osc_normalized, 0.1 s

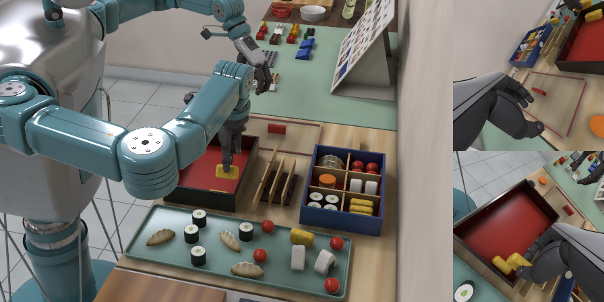R 486 -100 900, -6 -39 -92, 15 91 -40, 6, tips 15 31 125, 16 62 126, 7 44 69. L 529 259 911, 0 0 -100, -77 64 0, 40, tips 15 -20 124, 21 -74 125, 4 -74 125. Base. Camera 550 -1079 1590, -6 83 -55, 100 6 -1

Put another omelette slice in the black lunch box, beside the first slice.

[-0.019, 0.036, -0.051, -0.019, 0.007, -0.006, 1.00, 0.000, 0.000, 0.000, 0.000, 0.000, 0.000, 0.000, 0.000, 0.000, 0.000, 0.000, 0.000, 0.000, 0.000, 0.000, 0.17, 0.000, 0.000, 0.000, 0.000, 0.000, 0.000, 0.000, 0.000, 0.000, 0.000, 0.000, 0.000]
